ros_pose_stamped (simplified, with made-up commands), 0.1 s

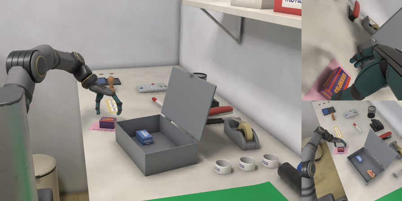R 476 -300 58, -10 -5 -99, -40 -91 9, 67, tips 13 -1 105, 18 79 105, 3 79 105. Camera -710 -187 516, 92 -21 -33, -22 -97 0
pose: {position: {x: 0.4761, y: -0.3000, z: 0.0578}, orientation: {x: 0.977, y: -0.207, z: -0.043, w: 0.036}}
gripper: {position: 0.0669}
thumb: {thumb_x: 0.0131, thumb_y: -0.0006, thumb_z: 0.1046}
index: {index_x: 0.0176, index_y: 0.0791, index_z: 0.1054}
middle: {middle_x: 0.0034, middle_y: 0.0787, middle_z: 0.1053}

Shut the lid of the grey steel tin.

pose: {position: {x: 0.4612, y: -0.3172, z: 0.1146}, orientation: {x: 0.980, y: -0.190, z: -0.039, w: 0.051}}
gripper: {position: 0.0484}
thumb: {thumb_x: 0.0131, thumb_y: 0.0102, thumb_z: 0.1046}
index: {index_x: 0.0176, index_y: 0.0683, index_z: 0.1054}
middle: {middle_x: 0.0034, middle_y: 0.0679, middle_z: 0.1053}
